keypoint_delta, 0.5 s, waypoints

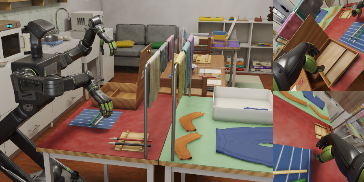R -169 666 1700, 5 100 -3, 81 -6 -58, 25, tips 15 27 124, 21 66 125, 4 67 125, -12 67 122, -27 69 110. L -194 431 2179, 1 100 1, -84 0 55, 50, tips 15 -14 124, 21 -79 126, 4 -80 126, -12 -80 122, -28 -81 109. Base. Camera 1527, 0 30 95, 100 1 0

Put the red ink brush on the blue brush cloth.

R565498387542498525506497486t500499500i500502500m500500500r500501500l500500500 L500500500496500503504500498t500500500m500500500l500500499 B500500500
